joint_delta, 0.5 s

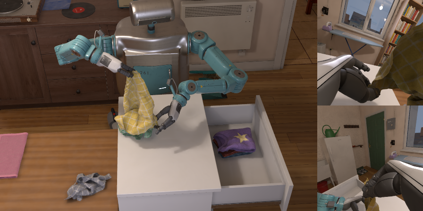R joints 125 34 -74 63 130 -71 26, 558 -92 575, -28 70 -66, 88 46 11, 0, tips 13 42 126, 21 49 125, 4 52 126. L joints 85 35 -70 108 40 -48 115, 603 -4 324, 18 -86 -47, -98 -21 0, 32, tips 16 -31 124, 19 -104 125, 4 -52 126. Torso joints 242. Base. Camera 1986 -29 1600, -76 2 -65, 5 100 -2

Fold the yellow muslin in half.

R500500500500500500500501t503511497i499494498m500496499 L500500500500500500500493t500496500i501498499m500504500
